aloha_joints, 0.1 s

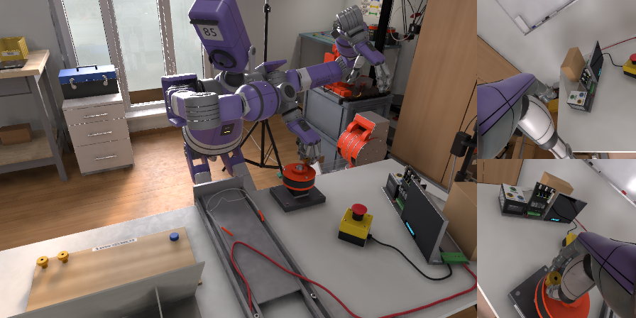R joints 138 9 -91 116 65 -84 91, 429 122 133, 0 1 -100, 94 33 0, 19, tips 14 30 124, 24 63 126, 7 63 125, -10 40 59. L joints 154 82 -64 119 89 -115 51, 379 372 335, 0 0 -100, -94 -34 0, 96, tips 15 12 123, 21 -106 124, 4 -106 125, -13 -107 122. Torso joints 295. Base. Camera 1212 -469 688, -79 35 -50, 41 91 -1
[2.687, 1.430, -1.111, 2.079, 1.561, -2.011, 0.888, 1.00, 0.015, 0.012, 0.123, 0.021, -0.106, 0.124, 0.004, -0.106, 0.125, -0.013, -0.107, 0.122, 2.410, 0.153, -1.589, 2.031, 1.138, -1.469, 1.591, 0.19, 0.014, 0.030, 0.124, 0.024, 0.063, 0.126, 0.007, 0.063, 0.125, -0.010, 0.040, 0.059, 0.295, 0.000, 0.000, 0.000]

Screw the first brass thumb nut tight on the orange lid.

[2.687, 1.430, -1.111, 2.079, 1.561, -2.010, 0.887, 1.00, 0.015, 0.012, 0.123, 0.021, -0.106, 0.124, 0.004, -0.106, 0.125, -0.013, -0.107, 0.122, 2.461, -0.040, -1.618, 1.873, 1.265, -1.764, 2.082, 0.04, 0.016, 0.042, 0.121, 0.023, 0.056, 0.124, 0.006, 0.057, 0.122, -0.010, 0.041, 0.057, 0.295, 0.000, 0.000, 0.000]
